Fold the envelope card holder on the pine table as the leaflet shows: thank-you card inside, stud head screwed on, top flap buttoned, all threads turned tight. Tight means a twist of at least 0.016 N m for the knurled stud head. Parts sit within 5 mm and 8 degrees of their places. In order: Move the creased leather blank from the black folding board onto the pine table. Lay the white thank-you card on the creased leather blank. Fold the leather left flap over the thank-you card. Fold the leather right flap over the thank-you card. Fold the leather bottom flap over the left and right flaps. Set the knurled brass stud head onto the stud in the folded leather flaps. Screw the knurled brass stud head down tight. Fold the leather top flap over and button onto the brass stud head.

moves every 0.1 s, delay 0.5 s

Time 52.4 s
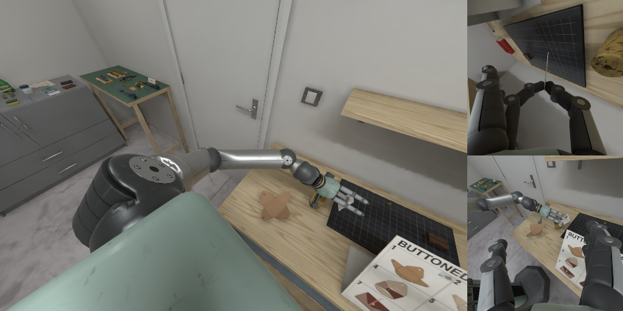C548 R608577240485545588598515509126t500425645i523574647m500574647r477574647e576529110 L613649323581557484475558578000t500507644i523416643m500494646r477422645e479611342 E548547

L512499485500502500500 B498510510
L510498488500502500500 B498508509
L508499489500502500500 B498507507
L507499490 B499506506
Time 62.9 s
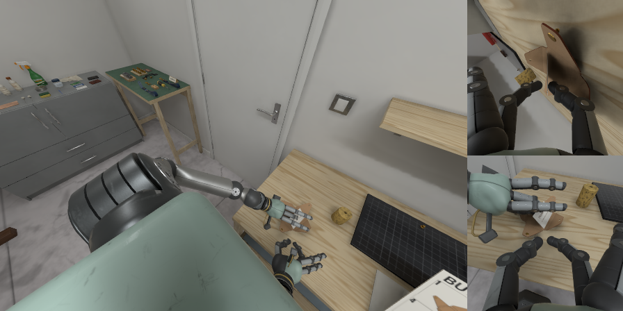C548 R557671286549547573587484452006t500487645i523603629m500511647r477603629e551641166 L568680320584553489465569563008t500514645i523400632m500488646r477400631e436614334 E548547

L509489504478497508500t500498500i500501500m500502500r500501500
L509490503477497509500t500495499i500502501m500505498r500502502
L508491503477496511500t500501501i500496496m500499501r500498498
L508493503478495513500i500496496m500498501
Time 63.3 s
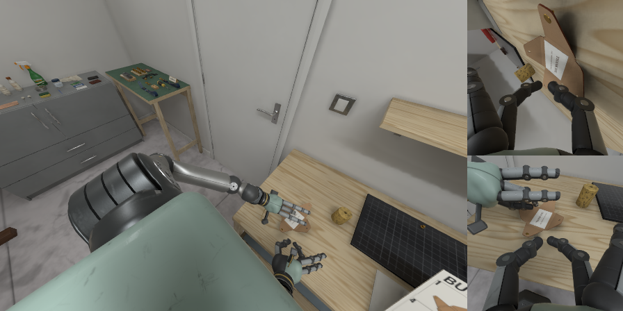C548 R557671286549547573587484452006t500487645i523603629m500511647r477603629e551641166 L567677324584553487464571560007t500513645i523398629m500488646r477398629e435612336 E548547

L508495502478494514500t500503501i500493494r500497497
L508498502480493515500i500496496r500497497
L508499502481493516500
L507500502482492516500
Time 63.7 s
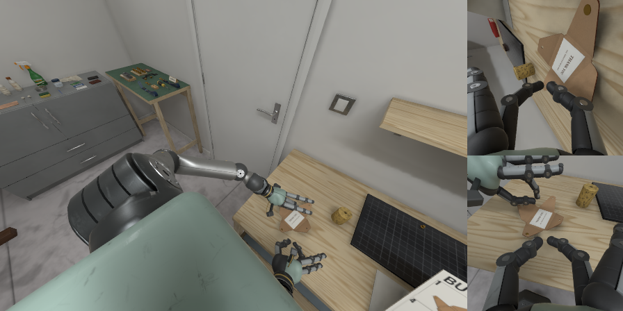C548 R557671286549547573587484452006t500487645i523603629m500511647r477603629e551641166 L570673325579556473453582533001t500511644i523402633m500491645r477400632e441610339 E548547

L507502502483491517500
L507503501484490517500
L507504501485489518500
L506504501487489517500
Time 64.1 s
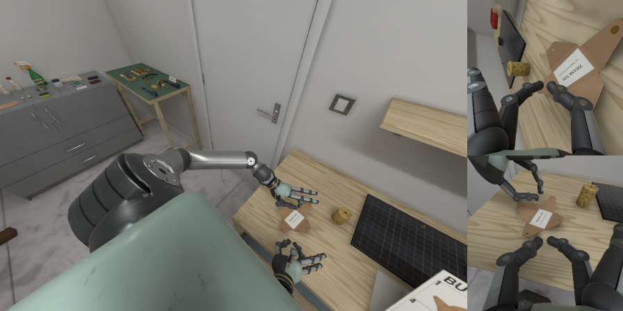C548 R557671286549547573587484452006t500487645i523603629m500511647r477603629e551641166 L573672327568561460432574498005t500512645i523399630m500490646r477400631e454611343 E548547

L506504501488490516500
L504503501491492512500
L502501500495494508500
L500500499
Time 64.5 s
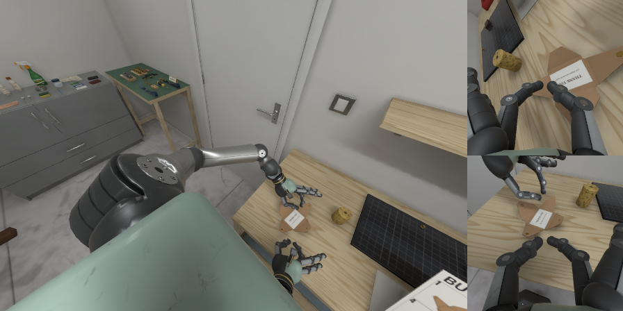C548 R557671286549547573587484452006t500487645i523603629m500511647r477603629e550641166 L576673328559566453420554474005t500512645i523398629m500490646r477400631e462611343 E548547

hold
hold
L500499499500500500500
hold
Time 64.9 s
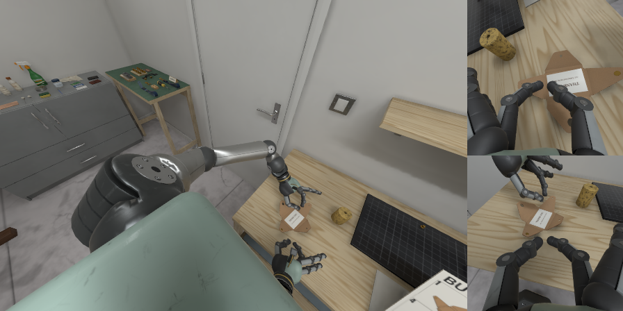C548 R557671286549547573587484452006t500487645i523603629m500511647r477603629e550641166 L578675329551570449416528454005t500512645i523398629m500490646r477400631e472611343 E548547

hold
R499504501499502501500 L500505500
R498509504498503502500 L500511500
R496517510495505504500 L501518501
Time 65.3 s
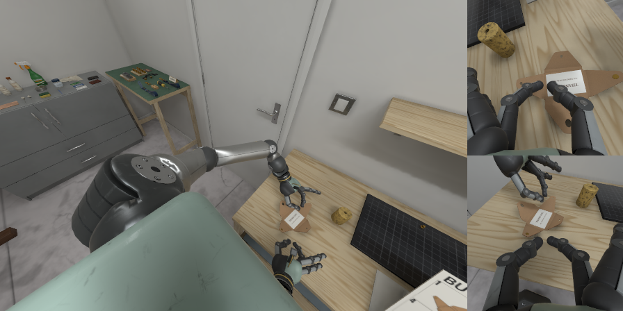C548 R557671286549547573587484452006t500487645i523603629m500511647r477603629e550641166 L578675329550570449416525451005t500512645i523398629m500490646r477400631e473611343 E548547

R495525514492507506500 L501522501500499500500
R495528516491509507500e476505534 L500518501
R496527516492508507500e479503535 L500512500
R498518517494506505500e486502529 L500507500
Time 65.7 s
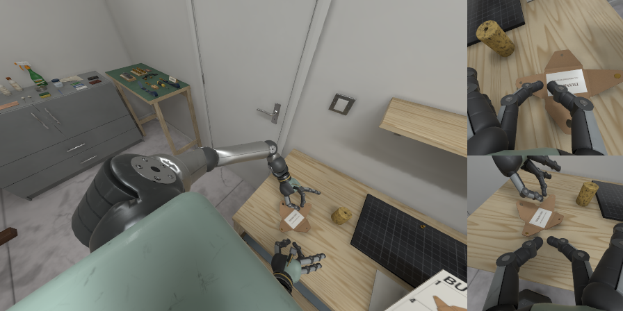C548 R557673287550548572586485451006t500487645i523603629m500511647r477603629e549641167 L578677330550570449416524451005t500512645i523398629m500490646r477400631e474611343 E548547

R501508516 L499504501
R505499514 L499503501
R506493512 L499503500
R508487510 Lt500502501
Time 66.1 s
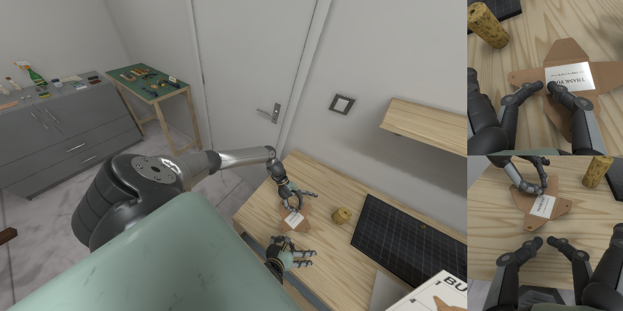C548 R555684293552560560581486443006t500487645i523603629m500511647r477603629e541643177 L579685330550570450417524451005t500512645i523398629m500490646r477400631e476613341 E548547

R511483509 Lt500503501
R514484508499499500500
R516489508498497501500 Lt500504502
R519496508497495501500 Lt500505502
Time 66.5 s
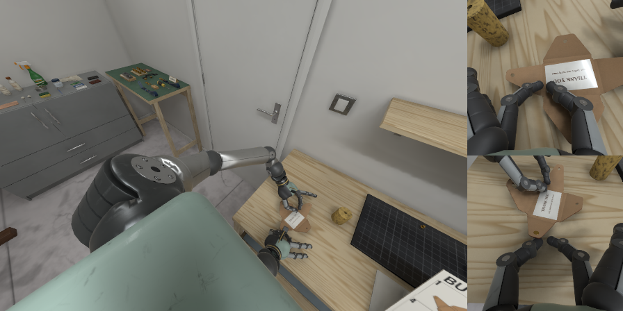C548 R556687300553564556579486441005t500487645i523603629m500511647r477603629e537644188 L579686331551570449417524450003t500510644i523398629m500490646r477400631e478613341 E548547

R520504507496492501500e524500499
R518509504495490501500t500501500e526500493 Lt500506502
R515513501495489501500e522499490
R512512501496492501500 Lt500507503
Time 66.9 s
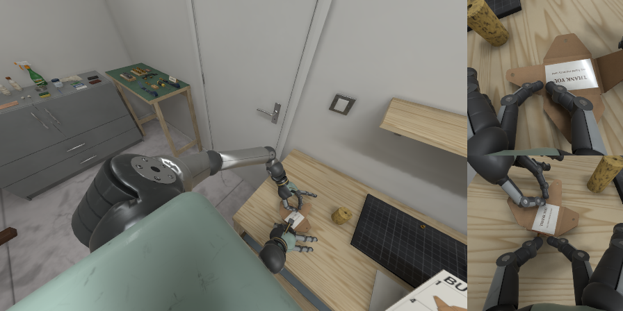C548 R561681304552565556580486442006t500487645i523603629m500511647r477603629e538643191 L579686331551570449417524450002t500510644i523398629m500490646r477400631e478613341 E548547

R508510501497495501500
R504508500
R501505499 Lt500507503
R500504498
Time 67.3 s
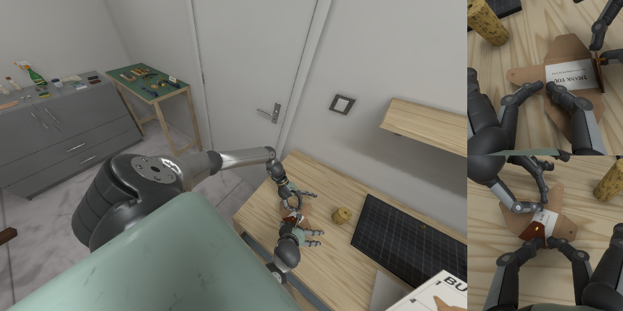C548 R569683307544569557587484453005t500488645i523603629m500511647r477603629e547644191 L579686331551570449417524450003t500510644i523398629m500490646r477400631e478613340 E548547

Rt500498501
R501504498
hold
Rt500497502 Lt500507502
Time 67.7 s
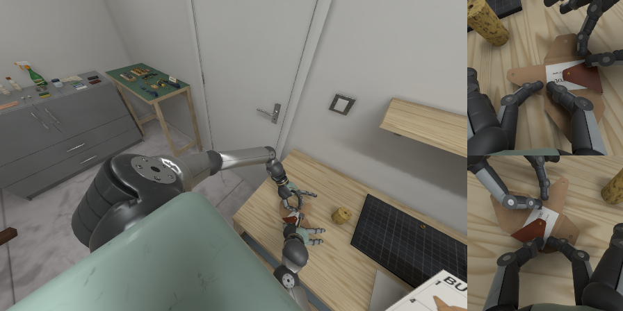C548 R572687308539572558590483460004t500489644i523603629m500511647r477603629e551643189 L579686331551570450417525450004t500511644i523398629m500490646r477400631e478613341 E548547

Rt500496502
hold
Lt500507503
Rt500495502
Lt500507503
hold
Rt500495502
Rt500494502
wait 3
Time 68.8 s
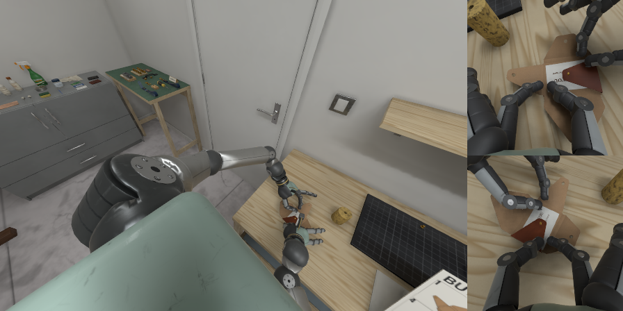C548 R572687308539572558590484460004t500489644i523603629m500511647r477603629e551643189 L579686331551570450417525450005t500512645i523398629m500490646r477399631e478613341 E548547

Rt500494503
hold
hold
Rt500493503
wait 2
L498498499t500507502m500499500
L499493501499501502500t500509502m500498500
L506488510495500506500t500511501m500495500
L513487518492498510500t500500499m500498500
L515492518492497511500t500499498m500496500e550471503
Rt500492502 L513499514495496510500t500500498m500494500e548472500
L511503513496496509500t500500499m500496500e553472491
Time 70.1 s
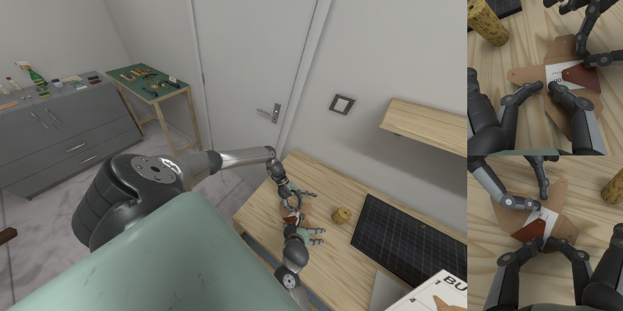C548 R572687308539572558590484460005t500488645i523603629m500511647r477603629e551643188 L579685331550570449416524451009t500516646i523398629m500489646r477399631e478613341 E548547

L510503506498497506500m500497500e542481489
L510502498501497503500t500503500m500496500e514495494
Rt500493503 L507504487501498502500m500496500e496505499
L506503482t500503500e493507499
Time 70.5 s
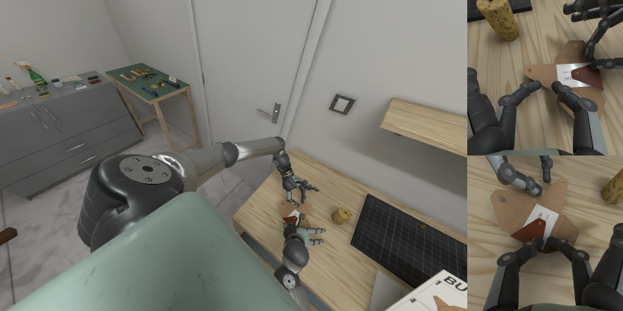C548 R572687308539572558590484460005t500488645i523603629m500511647r477603629e551643188 L584682339541571443416505445017t500519645i523398629m500485646r477399631e498601342 E548547

L503497483e487508501
L497488487
L490483489
L486482489
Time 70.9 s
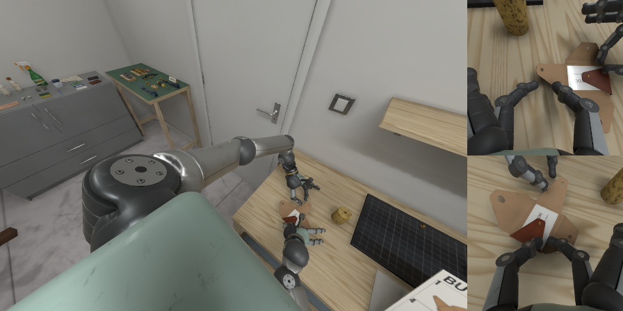C548 R572687308539572558590484460006t500487644i523603629m500511647r477603629e550643188 L588683340539573444419499442023t500521645i523398629m500481646r477399631e507597340 E548547

Rt500493503 L483485488t500501500
L481490487500500500500
L480498488501500500500t500503500m500498500
L480505489502500501500t500500499m500499500
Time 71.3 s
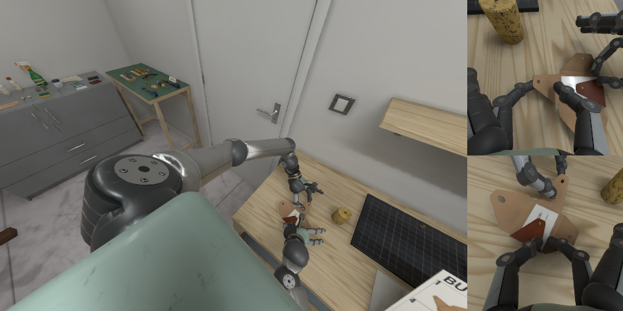C548 R572687308539572558590484460005t500487645i523603629m500511647r477603629e551643188 L588681333539573444419499442027t500523645i523398629m500478646r477399631e500600342 E548547

L482512492502500501500t500503500m500496500
L484517495503500501500t500501500m500498500
L487517498503500501500t500504500m500495500
L491515498502500501500t500505500m500494500
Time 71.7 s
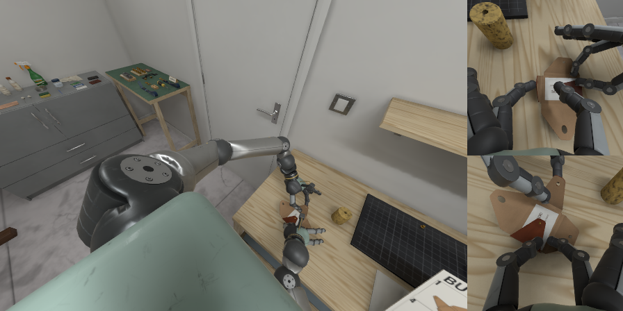C548 R572687308539572558590484460005t500488645i523603629m500511647r477603629e551643188 L581676328539574445419499442028t500524645i523398629m500478646r477399631e487604345 E548547

L495512498501500501500
L498508499
L500504499
L499503499
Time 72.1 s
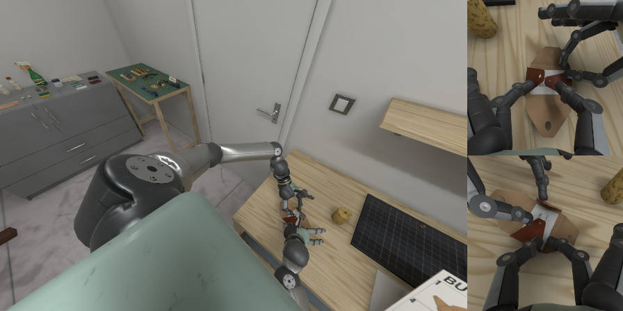C548 R572687308539572558590484460005t500488645i523603629m500511647r477603629e551643188 L573681326538576448419501442034t500526645i523398629m500474647r477399631e478607345 E548547

hold
hold
R500500497499498498500 Lm500498501
R501495495498495497500
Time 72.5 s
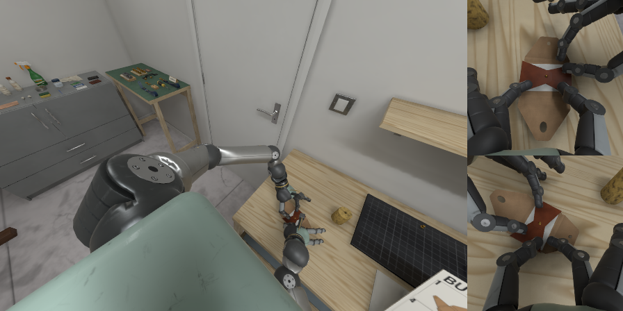C548 R572687308539572558590484460005t500488645i523603629m500511647r477603629e551643188 L572686326538577449419501442041t500530645i523398629m500471646r477399631e477609345 E548547

R504488491498491495500t500495502
R509484487498487493500t500502500m500499500 Lm500498502
R514490482497482492500t500506498
R518498479498478493500t500507498e527490459
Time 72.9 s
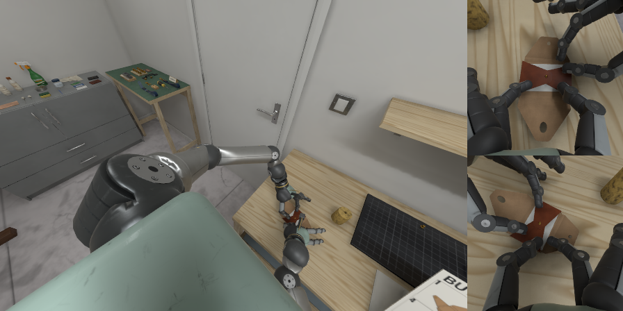C548 R572687308539571558590483460006t500487645i523603629m500511647r477603629e551643189 L572686326538577449419501442041t500530645i523398629m500471646r477399631e476609345 E548547

R520502478498476494500t500505498
R520505481498476495500t500505499m500498500
R519509491501476498500t500507499m500495500
R517511500504477502500
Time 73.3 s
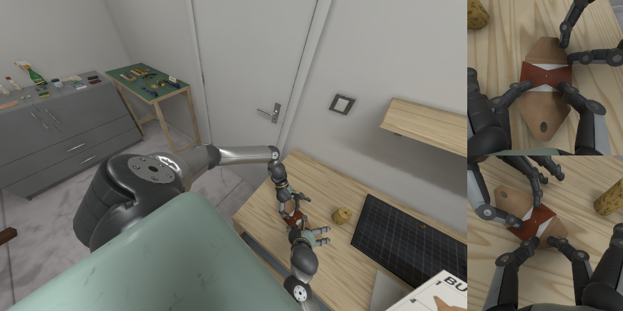C548 R575682304535570561594474476010t500483647i523603629m500510647r477603629e557643182 L571686325538577449419501442041t500530645i523398629m500471646r477399631e476609344 E548547

R512510505504482504500t500502499m500497499
R505507508502488503500t500509496i500497503m500487494r500497503
R497501511501493501500t500504498i500494505m500494497r500494505
R491496513i500494505r500494505
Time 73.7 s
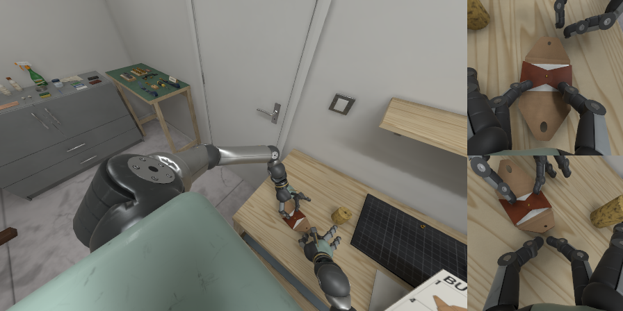C548 R583683296519570569593465510002t500489645i523603629m500509647r477603629e567638167 L571685326538577449419502442041t500530645i523398629m500472646r477399631e476609345 E548547

R489490513i500494505m500495498r500494505 Lm500496502
R489486513500501501500i500494505r500494505
R489487515500504502500t500503499m500495498
R489493516499506504500i500498501r500498501e494505517
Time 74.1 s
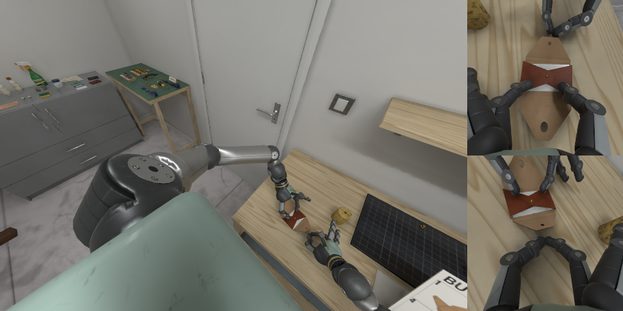C548 R586687300499567574589467531000t500493645i523601631m500506646r477601631e577635169 L571685326538577449419502442040t500530645i523398629m500472646r477399631e475609344 E548547

R489501516498509506500i500502498r500502498 Lm500496501
R490507514498511506500i500503498r500503498
R491510511498508505500t500502499i500499501m500496498r500499501
R494509508499504502500i500497502r500497502
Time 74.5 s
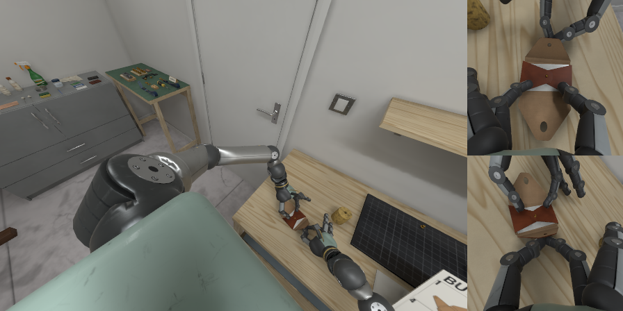C548 R583683305499567574590468530000t500493645i523595636m500507646r477595636e576636173 L571685326538577449419502442041t500530645i523398629m500472647r477399631e476609344 E548547

R497508504i500499500r500499500
R499506501i500501499r500501499 L499502499
R500504499t500504498i500499500m500491496r500499500 L499498499
R500503499t500511494i500497502m500480489r500497502 L499493499t500499500m500500501r500498498
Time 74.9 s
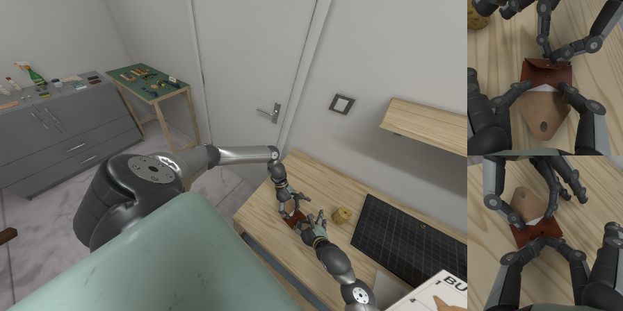C548 R578684312503569572595476518000t500493645i523596635m500507647r477596635e571639180 L571685325538577449419502442041t500530645i523398629m500472647r477399631e475609344 E548547

R500499499t500517489i500494504m500470481r500494504 L498484501t500496499i500501501m500508498r500499499
R501493498i500493504m500472482r500493504 L494476503t500490498i500503503m500518495r500502502
R499484495t500510494i500493504m500480489r500493504 L487470505t500499500i500499500m500503499r500498498
R496478490t500506496m500485492 L481467506t500498501m500500501
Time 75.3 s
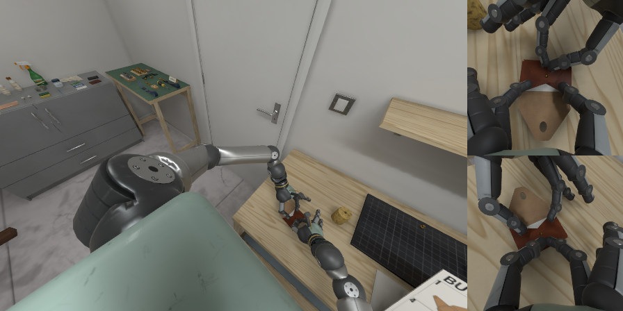C548 R577686314504569572596477516000t500494644i523594636m500507646r477594636e569640183 L571685326538577449419501442042t500530645i523398629m500471647r477399631e476609345 E548547

R493474482t500502497i500502499m500491495r500502499 L478466507t500497501m500500502e478481512
R491472476t500495500i500511493m500501499r500511493 L478466508t500495501e478474515
R491475475t500490501i500513491m500509502r500513491 L478466508500501500500t500495500m500504500
R492478478i500513491m500510502r500513491 L479467508t500494500m500505500e480478510
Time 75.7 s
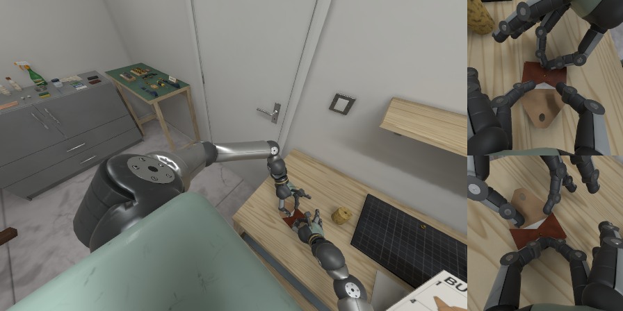C548 R577684313504570572596477517000t500495643i523587640m500506646r477587640e568640182 L569678326537577449419500442028t500526644i523399630m500480645r477400632e473607346 E548547

R494484484t500494501i500509493m500507502r500509493 L481469507t500495500m500505500e482480508
R496491490t500498501i500506495m500502501r500506495 L483473506t500495500m500505500e485484505
R499495495t500500501m500499500 L488480504t500495500m500505500e490487504
Rt500501501m500498500 L493488502t500495500m500505500e495490503
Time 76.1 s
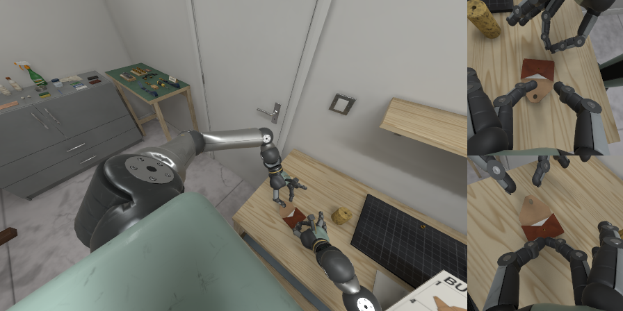C548 R574673305504569572596477516000t500491643i523590638m500507645r477590638e569639176 L560663330537578449419501441025t500523645i523397629m500480647r477400631e463598351 E548547

Rt500502501 L497495500t500497499i500501501m500504499r500498498
Rt500502500m500498500 Lt500491496i500503503m500513494r500500499
Rt500502500 Lt500498500i500501500m500501500r500497498
Lt500494498i500501501m500509497r500498498
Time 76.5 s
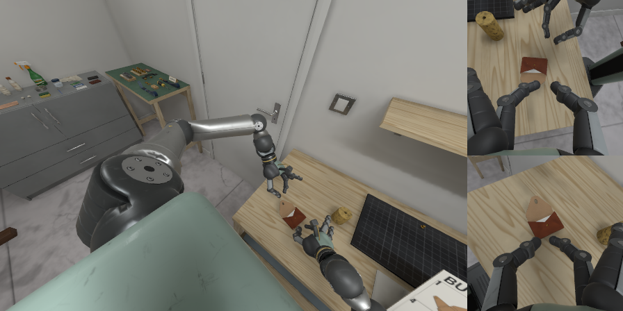C548 R572667299504570572596477517012t500484644i523601630m500514647r477601630e568638170 L552651334537578449419501442015t500517645i523397629m500485647r477400631e454590355 E548547

Lt500489495i500503502m500515492r500500499
Rt500501500 Lt500501501i500497498m500498501r500496497
Rm500499500 Lt500503502m500494503
Rt500492504m500508503 Lr500493494
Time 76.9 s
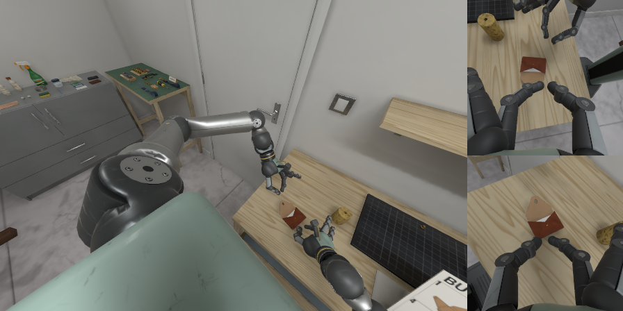C548 R572667299504570572596477517008t500486645i523602629m500512647r477602629e568638170 L550649334537578449419501442000t500511643i523399630m500494644r477402633e452587356 E548547

Rt500471507m500529506 Lr500496496
Rt500451504m500550503
Rt500449499m500553497 Lm500499500
Rt500458494m500538494
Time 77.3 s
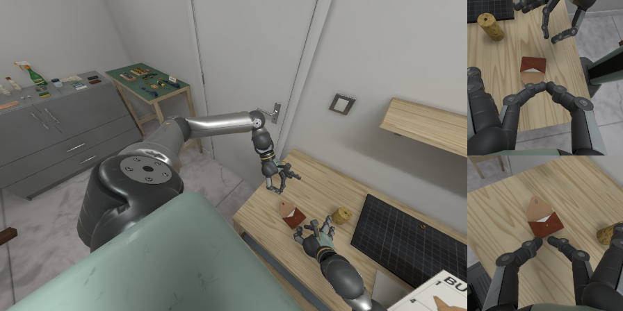C548 R572667299504570572596477517007t500487645i523602629m500512647r477602629e568638170 L550649334537578449419500442000t500510643i523400631m500494644r477402634e452587356 E548547

Rt500474493m500520494
hold
hold
R504498499499501499500t500499499m500499500
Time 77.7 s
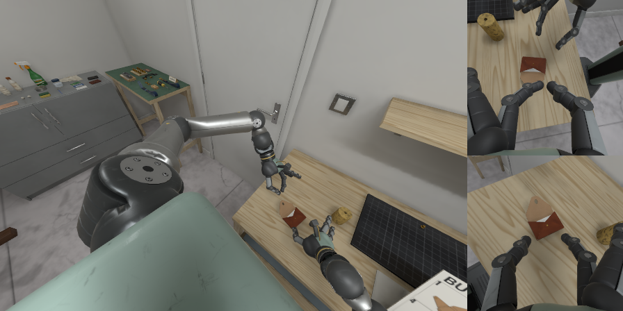C548 R572667299504570572596477517070t500457652i523602629m500545653r477602629e568638170 L550649334537578449419500442004t500512645i523398629m500490646r477398630e452587356 E548547

R510495500498501497500t500504500m500495500
R520490501497502493500t500508500m500492500
R529486501496503490500t500510500m500490500e517496512
R537482501494503486500t500510499m500490499
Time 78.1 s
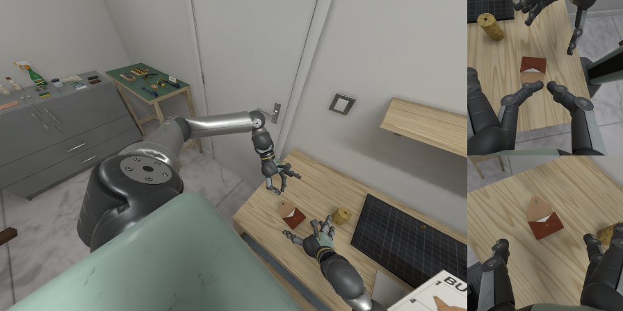C548 R572667299504570572596477517126t500426646i523602629m500573647r477602629e568638170 L550649334537578449419500442005t500512645i523398629m500490646r477397629e452587356 E548547

R542480502493503483500t500508499m500489499
R545479503492502481500t500507499m500489499
R545479502491500479500t500506500m500489500
R545479502489497477500t500507500m500489501
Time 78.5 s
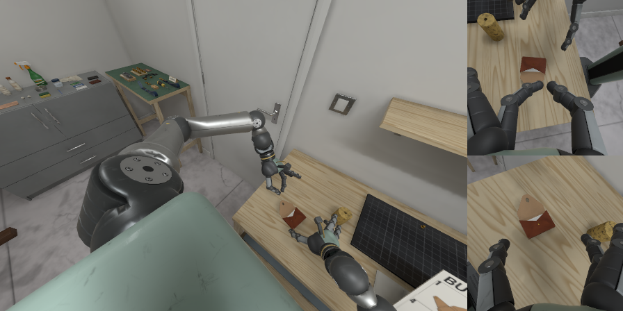C548 R578664300511572569594471515118t500431646i523602629m500567647r477602629e570638172 L550649334537578449419501442005t500512645i523398629m500490646r477397629e452587356 E548547

R544479502488494476500t500507500m500489496
R542481502486491476500t500508500m500488491
R538483501484489476500t500509500m500489487
R532485501483487476500t500509498m500490487
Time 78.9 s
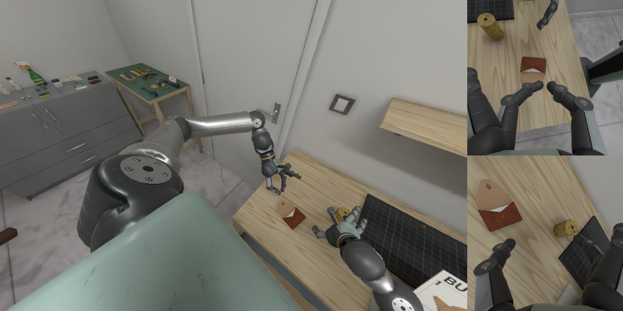C548 R597656301532573560584449517096t500440645i523602629m500554646r477602629e581635179 L550649334537578449419501442005t500512645i523398629m500490646r477397629e452587356 E548547

R528486501483485477500t500509495m500490492e533466512
R524488500482484479500t500509492m500490496e528468512
R521491500481484480500t500509489m500490499e521472511
R517493500481483481500t500510488m500495500
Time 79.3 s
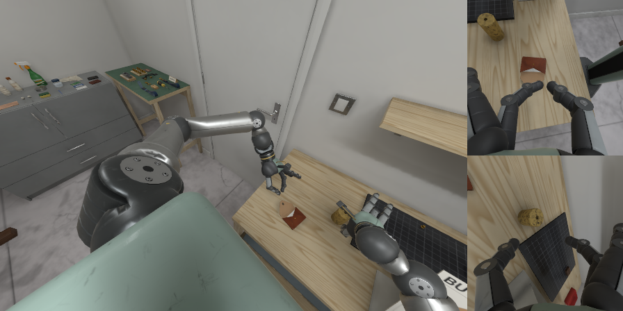C548 R617647302552569550559428538073t500447645i523602629m500539641r477602629e597624186 L550649334537578449419500442005t500512645i523398629m500490646r477397629e452587356 E548547

R514494500481483482500t500510491m500495500
R512495499480483482500t500509494m500496500
R510495499480483483500t500507498
R508496499479482483500t500506500
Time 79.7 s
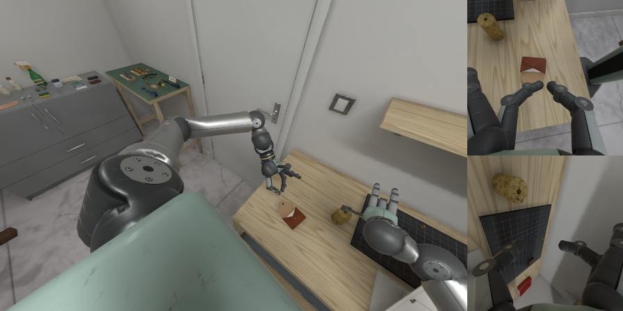C548 R629642302564562546521429567050t500459640i523602629m500527631r477602629e611610191 L550649334537578449419500442005t500512645i523398629m500490646r477397629e451587355 E548547

R506497499479482484500t500507501
R505498499480482484500e511469510
R503499499480482485500e510468511
R503499498482484486500t500500499m500497499
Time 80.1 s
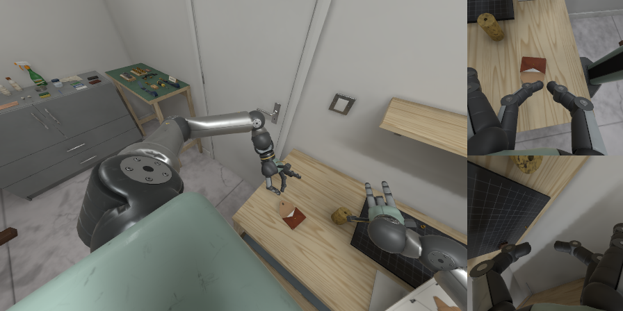C548 R636639303569557545484452586032t500470628i523602629m500521631r477602629e619598194 L550649334537578449419501442005t500512645i523398629m500490646r477397629e451587355 E548547

R501500498485487489500t500503497i500496503m500491496r500496503
R500500498490491492500t500501500i500501500m500501500r500501500
R500499499494494495500m500503501
Rt500501501
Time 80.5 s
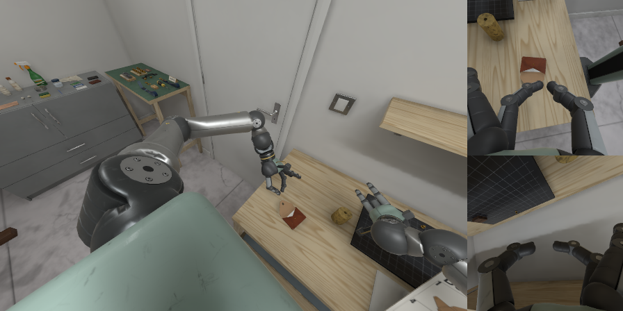C548 R639638303570554547448494585024t500477629i523602629m500519630r477602629e625582198 L550649334537578449419500442005t500512645i523398629m500490646r477397629e451587355 E548547

R500499498499500500500
hold
R499499499
hold
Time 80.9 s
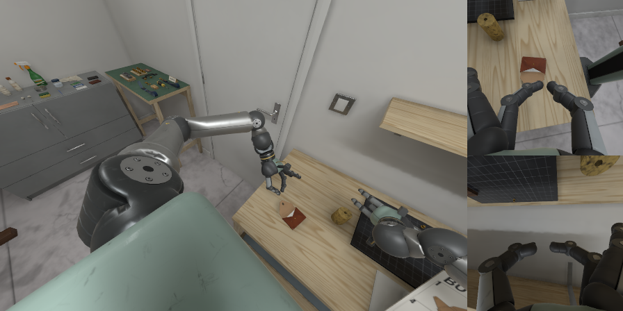C548 R639638303570553548437514576019t500479628i523602630m500516629r477602630e626576200 L550649334537578449419500442005t500512645i523398629m500490646r477397629e451587355 E548547

hold
hold
B499498505
B498494515
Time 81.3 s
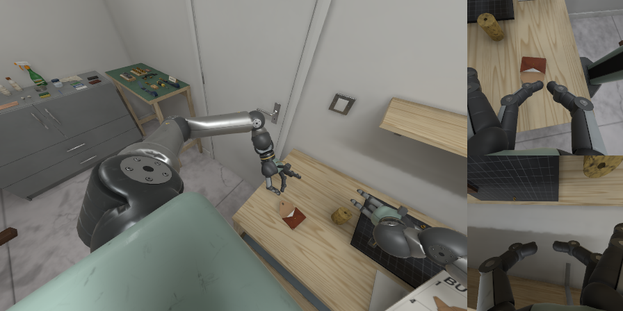C548 R639638303570553548436516575022t500479629i523603629m500519630r477603629e627576200 L550649334537578449419500442005t500512645i523398629m500490646r477397629e451587355 E548547

B497490526
B496486536
B496483544
B495480553
B494477560
